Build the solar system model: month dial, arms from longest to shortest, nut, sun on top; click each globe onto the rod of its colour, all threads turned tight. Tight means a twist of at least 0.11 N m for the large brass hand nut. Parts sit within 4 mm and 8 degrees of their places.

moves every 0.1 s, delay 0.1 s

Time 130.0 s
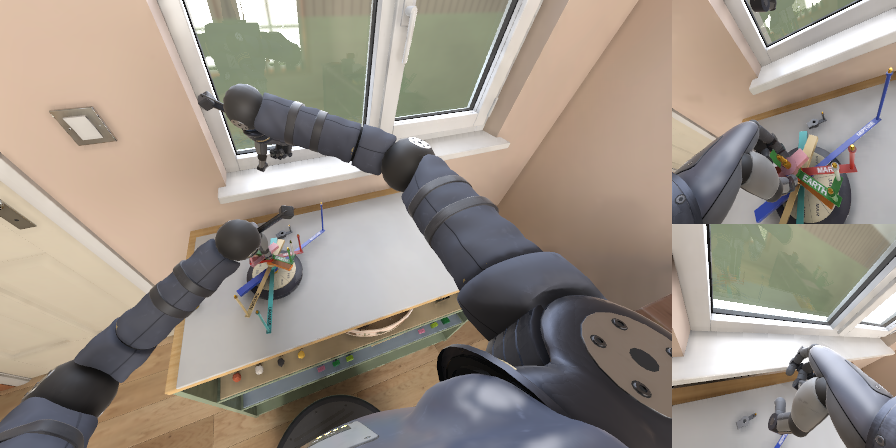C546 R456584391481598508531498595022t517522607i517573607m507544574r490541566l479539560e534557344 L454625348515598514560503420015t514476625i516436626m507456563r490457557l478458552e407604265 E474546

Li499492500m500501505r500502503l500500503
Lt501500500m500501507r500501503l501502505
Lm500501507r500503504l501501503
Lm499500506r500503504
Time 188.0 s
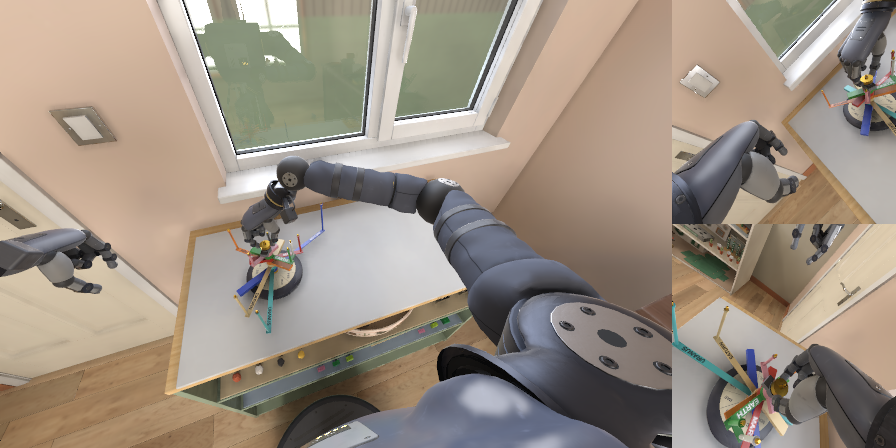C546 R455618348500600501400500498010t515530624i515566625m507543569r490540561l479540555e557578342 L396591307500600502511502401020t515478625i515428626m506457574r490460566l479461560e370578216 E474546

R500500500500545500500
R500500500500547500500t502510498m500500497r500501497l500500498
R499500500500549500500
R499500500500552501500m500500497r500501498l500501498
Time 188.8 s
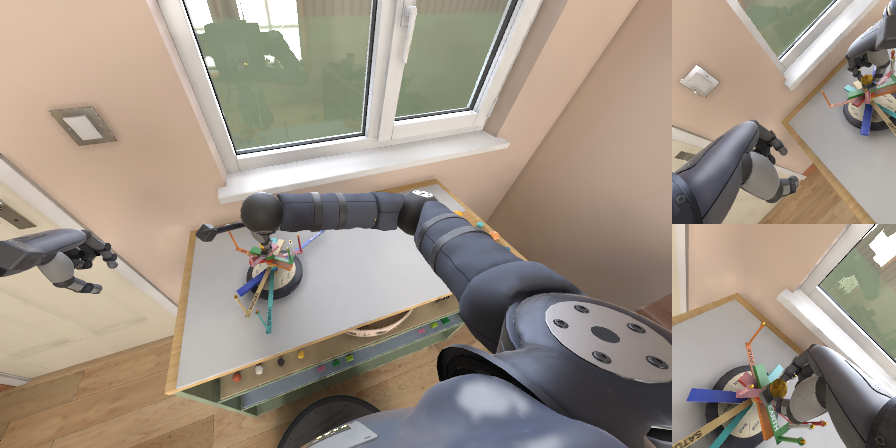C546 R455618348499600500460499592010t511530624i515564625m507544563r490542556l478541551e544583340 L396591307500600502511502401020t515478625i515428626m506457574r490460566l479461560e370578216 E474546

hold
R498500499500500500500
hold
hold
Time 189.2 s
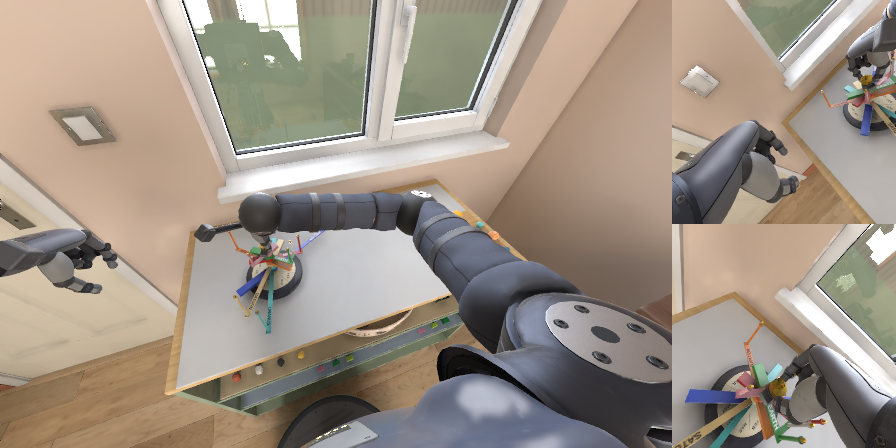C546 R455618348500600501461499592010t512530624i515564625m507545563r490542556l478542551e544583340 L396591307500600502511502401020t515478625i515428626m506457574r490460566l479461560e370578216 E474546

R497500499500502500500t506508499i501495499
R496500498499500500500t502503500i500498500
R496500498499481500500t500499500i500501500e514494503
R497500499499459499500t501498500i500502500e531490505
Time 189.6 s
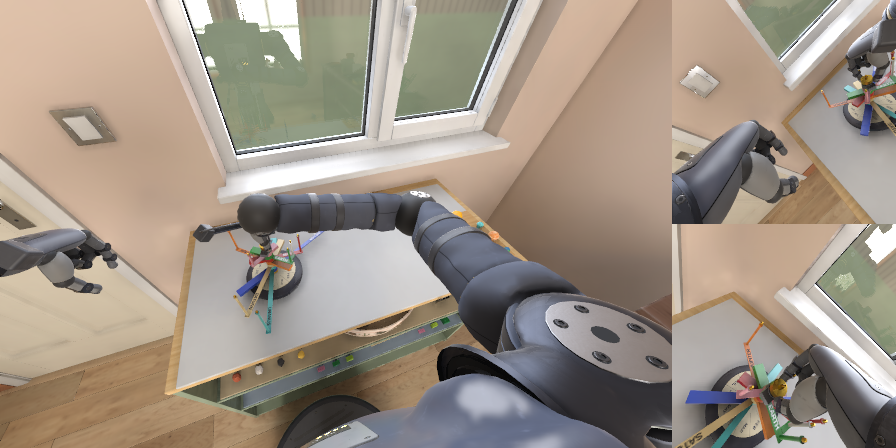C546 R455618348500600501452499588013t510528624i515566625m507545563r490542556l478542551e546582341 L396591307500600502511502401020t515478625i515428626m506457574r490460566l479461560e370578216 E474546

R499500499500449500500t501497500i500502500
R501500500500448500500t501501500i500498500
R501499501500451500500t501500500i500500499e520484503
R499499501499454501500t501499500i500499500m500500501r500500501l500500501
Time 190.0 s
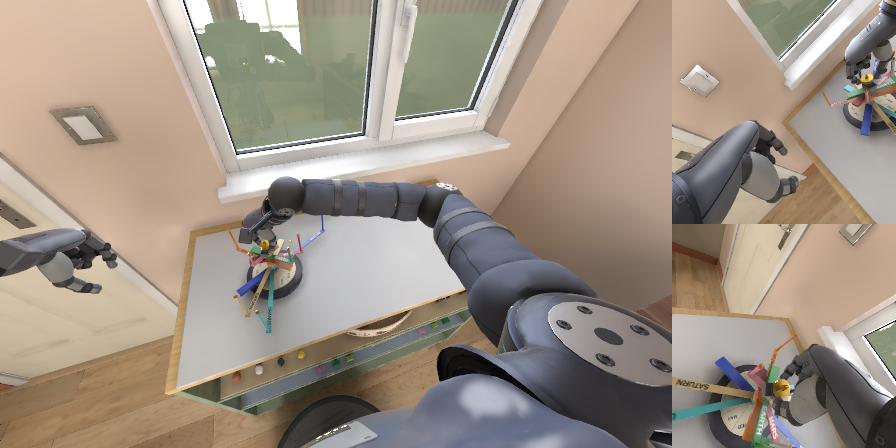C546 R455618347501600501408501540015t511527624i515567625m507545563r490542556l478542551e556579342 L396591307500600502511502401020t515478625i515428626m506457574r490460566l479461560e370578216 E474546

R499499501499467501500 L500500500
R500499501499485501500
hold
Rt503501500m500499503r500499502l501499502
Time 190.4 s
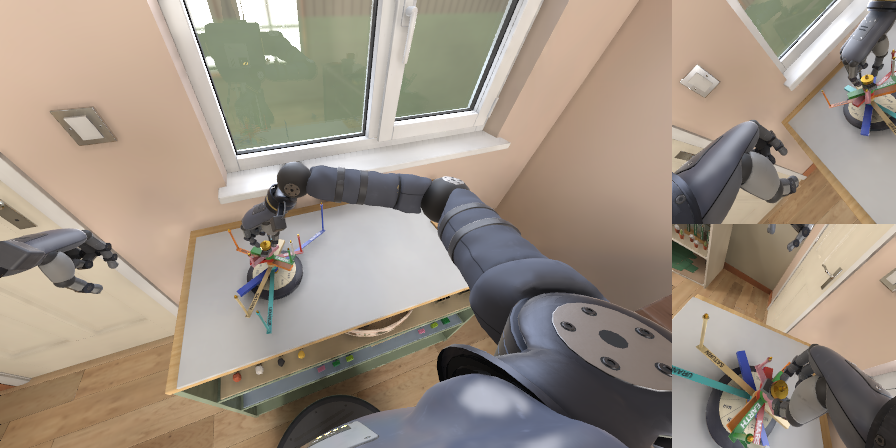C546 R455618348500600500400500502016t512525624i515567625m507545563r490542557l478542552e558576342 L397591307500600502511502401020t515478625i515428626m506457574r490460566l479461560e371578216 E474546

R500500500t503505500i500496500m499498511r500498509l501497508
hold
Rt501500500i500499500
Rt501508498i501492498m500500501r500500501l500500501
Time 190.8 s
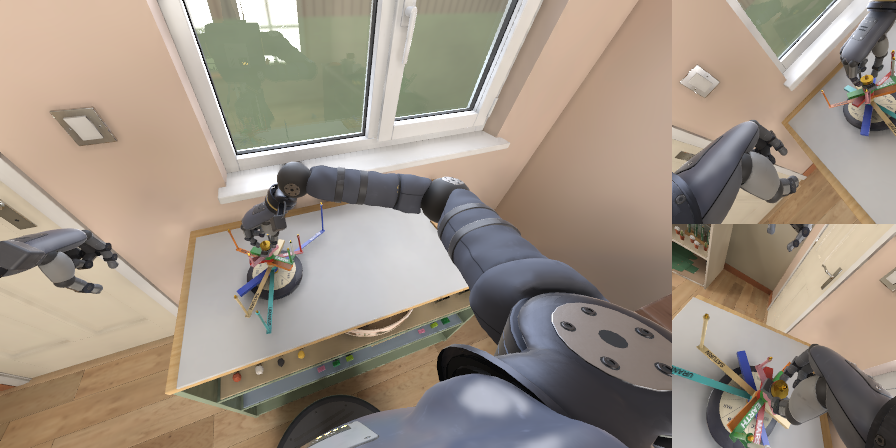C546 R454618348500600500400500502013t514527624i515566626m506543573r490540565l479539559e558576342 L397591307500600502511502401020t515478625i515428626m506457574r490460566l479461560e370578216 E474546

Rt502516496i502485495m500500497r500500497l501501498
Rt502521494i503480493
R500500500500511500500m500500497r500500497l501501497
R501500500500529500500t503522493i503480493m500500497r500500497e501505499
R501500500500542500500m500500497l500500498
R501500501500549500500t507521493m500500497r500500497l500500498 L500500500
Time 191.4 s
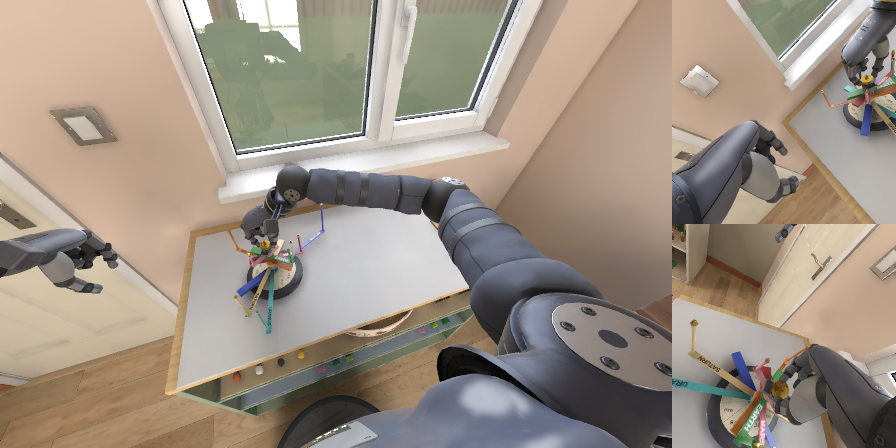C546 R454618347500600500402500521011t511528624i515564625m506543570r490540562l479540556e558577342 L397591307500600502511502401020t515478625i515428626m506457574r490460566l479461560e370578216 E474546

R500500500500552500500
R499500497500552500500t509520494m500500497r500500497l500501498
R498499497501544500500t507512497i502488496m500500499r500500499l500500499
R497499496501524500500t502502500i500498500m500500501r500500501l500500501
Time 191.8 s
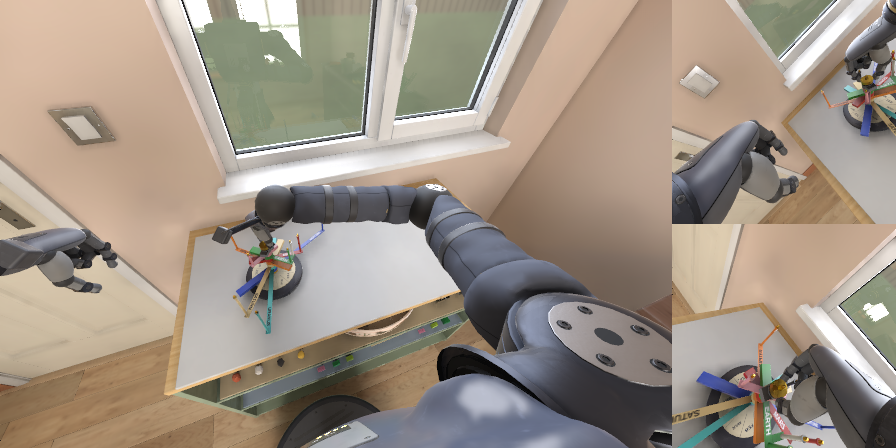C546 R455618348500600500443500582008t508530623i515563625m506543567r491540559l479540554e549581341 L396590307500600502511502401020t515478625i515428626m506457574r490460566l479461560e370578216 E474546

R496499496500507500500t501498500i500503500 L499500499
Rt502496500i500504500
Rt502496500i500504500
Rt502495500i500504500m500500501r500500501l500500501
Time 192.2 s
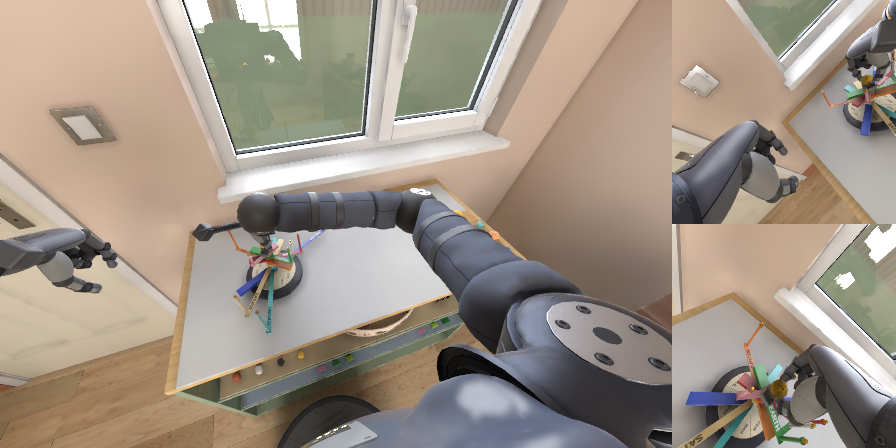C546 R455618348499600501462499592012t508528623i515566625m506543567r491540560l479540555e543582341 L396590307500600502511502401020t515478625i515428626m506457574r490460566l479461560e370578216 E474546

Rt504496501i500504500m500500502r500500502l500500502
Rt504497501m500500502
Rt504499501m500500502r500500502l500500502
Rm500500505r500500502l500500502
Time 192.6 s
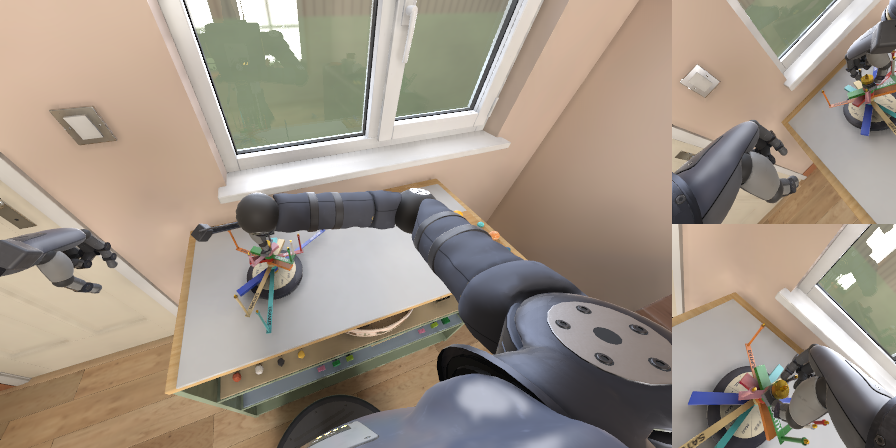C546 R455618348500600500461499592020t513523624i515571625m506543569r491540562l478540556e543582341 L396590307500600502511502401020t515478625i515428626m506457574r490460566l479461560e370578216 E474546

hold
Rt501500500m500500502r500500502
Rm500501501r500500502l500500501
R501500500500501500500t501502500l501499501
R501500500500503500500t501507499i501494499m500501500l501499500
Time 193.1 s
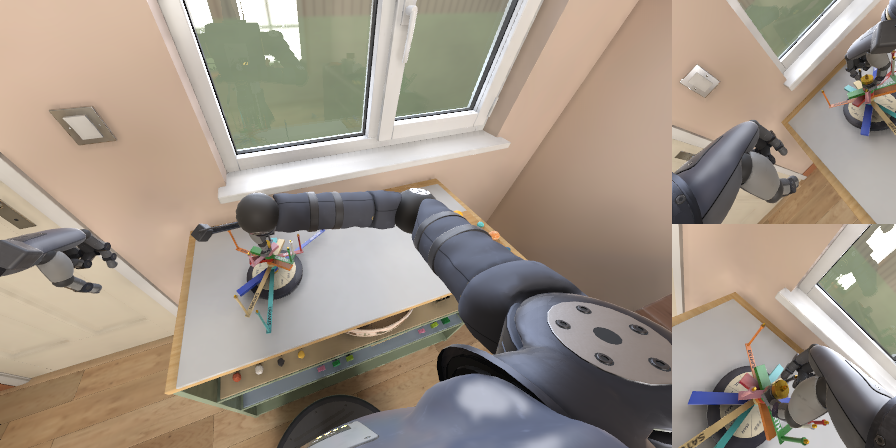C546 R455618348500600500461500592020t515523624i515572625m506543574r491540565l478540559e543582341 L396590307500600502511502401020t515478625i515428626m506457574r490460566l479461560e370578216 E474546

R501500500500496500500t500502500i500499500m500500501l501499501
R500501500500477500500t500508499i500493499m500500499r499500499l500500499e520493503
R501501500500460500500t499496501i499502501m500500501r499500501l500500501
R502500501500453500500
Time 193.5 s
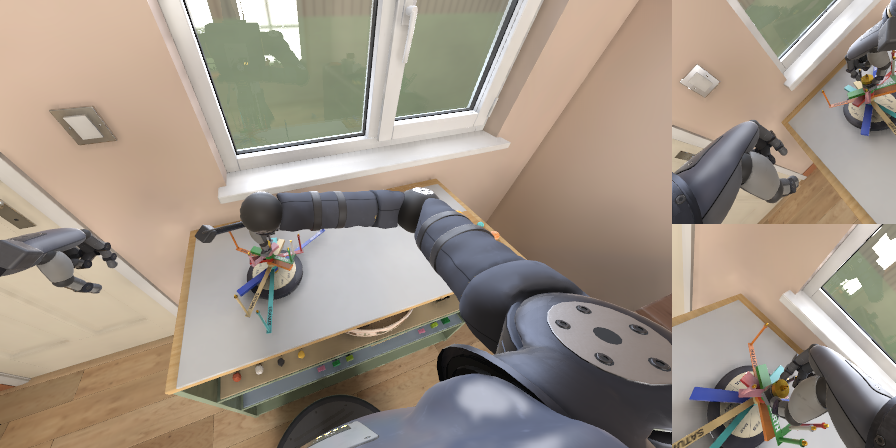C546 R455618348500600500450500587015t516527624i516568625m506544574r490540565l479539559e547581341 L397591307500600502511502401020t515478625i515428626m506457574r490460566l479461560e371578216 E474546

R501499501500452500500i499502501r500500501
R500499501500453500500t500499500
R499499500500459501500i500499500
R499498500500476502500
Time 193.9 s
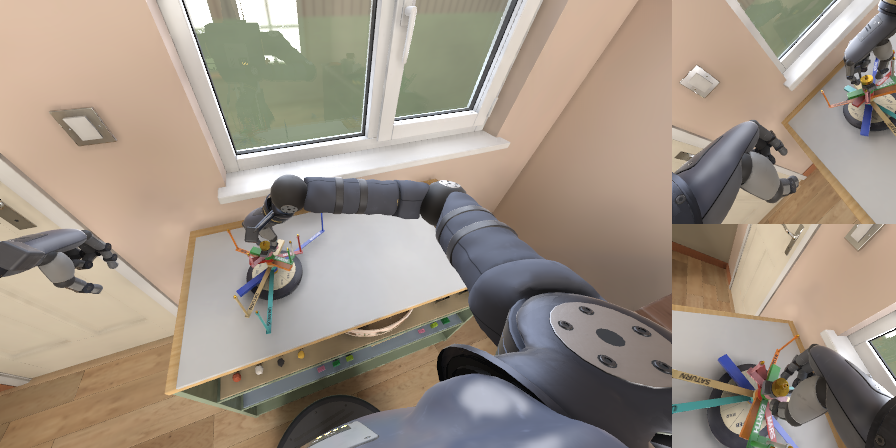C546 R455619348501600501404501527019t515523625i515570626m506544574r490540566l479539560e558577342 L396591307500600502511502401020t515478625i515428626m506457574r490460566l479461560e370578216 E474546

Rt500501500
hold
Rt500506500i500494500
hold
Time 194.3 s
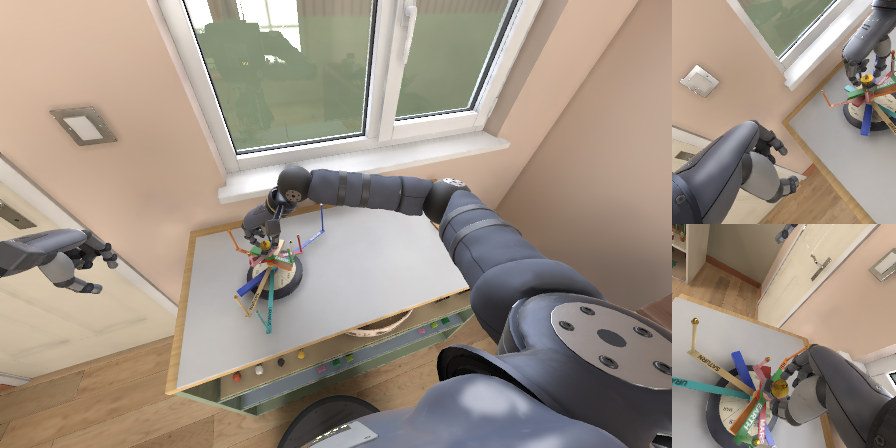C546 R455618348499600501401499514018t515524625i515570626m506544574r490540566l479539560e559577342 L396591307500600502511502401020t515478625i515428626m506457574r490460566l479461560e370578216 E474546

Rt500506500i500494500
Rt500503499i500496499
Rt501512496i502487496m500500498r500500498l500500498
Rt502520493i503479492m500500497r500500497
R500500500500505499500t502524492i504475491m500500497r500500497l501500497
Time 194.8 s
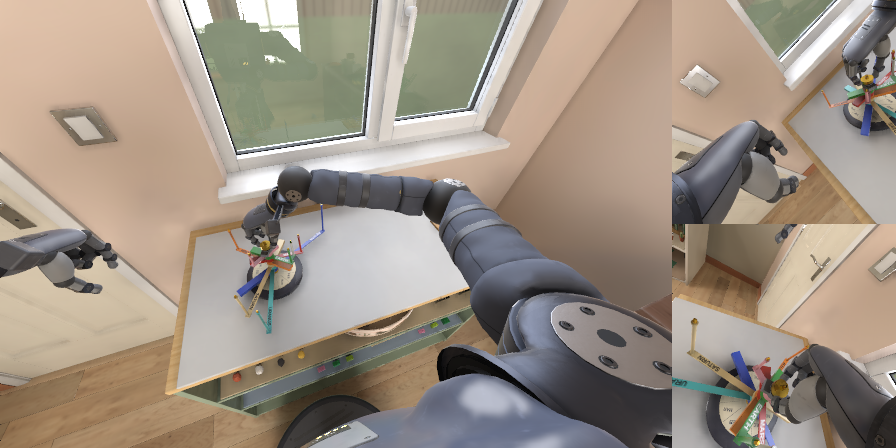C546 R455618348499600501401499514011t515529624i515565626m506544574r490540565l479539559e559577342 L396591307500600502511502401020t515478625i515428626m506457574r490460566l479461560e370578216 E474546

R500500500500522499500t503523492m500500497r500500497l501501497
R501500500500538500500m500500497r500500497
R501500501500545501500t507523492i504477491m500500497r500500497l501500498
R500500499499546501500m500500497r500500497l500500498e477505500
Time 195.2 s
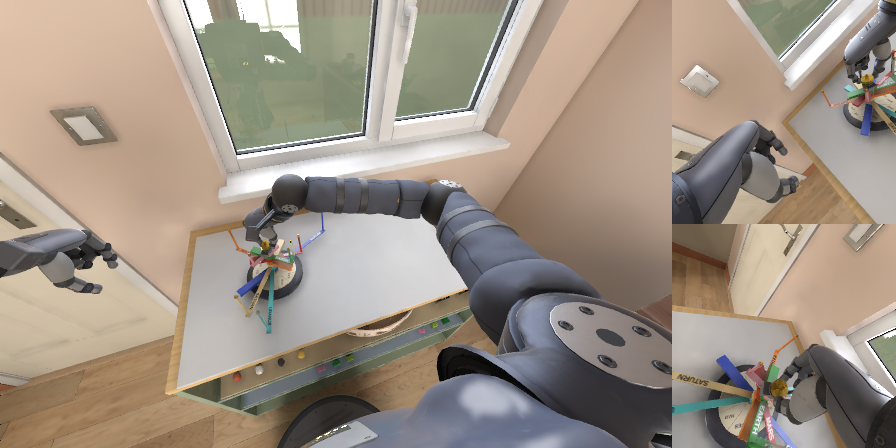C546 R455619348500600501413500550009t511530624i515564625m507544570r490540561l479540556e557578342 L396591307500600502511502401020t515478625i515428626m506457574r490460566l479461560e370578216 E474546

R499500497500547500500
R498499497500543499500t507516496i502485495
R496499495500526500500t502503500i500498500m500500501r500500501l500500501
Rt502497501i500504501
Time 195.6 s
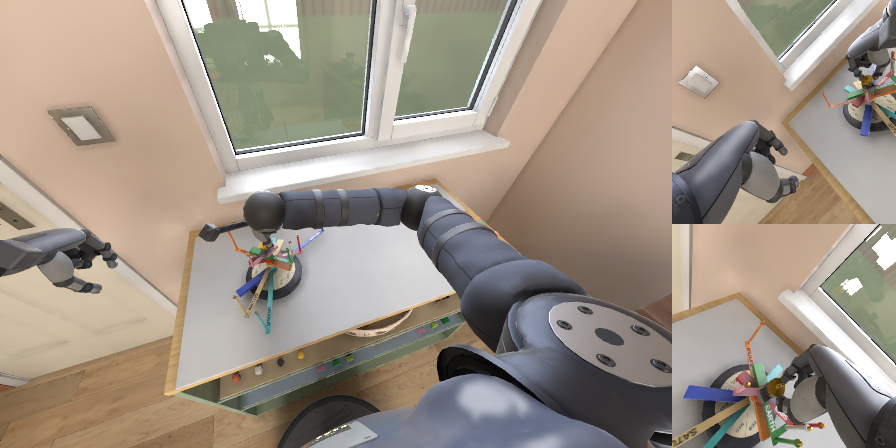C546 R455618348500600500460500592006t508532623i516561624m507544567r490540559l479540554e546581341 L396591307500600502511502401020t515478625i515428626m506457574r490460566l479461560e370578215 E474546

R496499496t503496501i500505501
Rt502496500i500504500
Rt502495500i500504500m500500501
Rt504495500i500505500m500500502r500500502l500500502
